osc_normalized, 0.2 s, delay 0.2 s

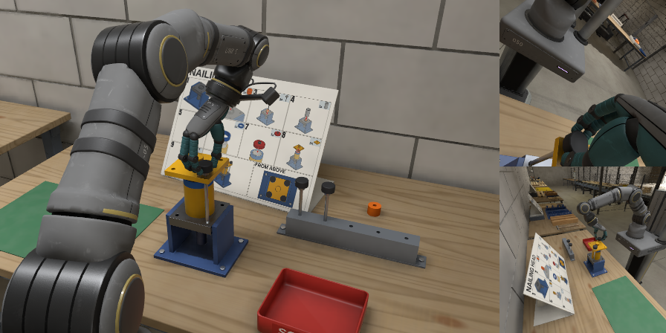R 463 78 223, 0 0 -100, -88 47 0, 22, tips 13 22 105, 20 56 105, 5 56 106. Base. Camera -174 -268 605, 82 33 -47, 38 -92 0

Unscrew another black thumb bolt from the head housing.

[0.002, 0.005, 0.002, 0.008, -0.004, -0.655, 0.29, -0.002, -0.016, 0.002, 0.001, 0.008, 0.001, 0.000, 0.011, 0.001, 0.000, 0.000, 0.000]
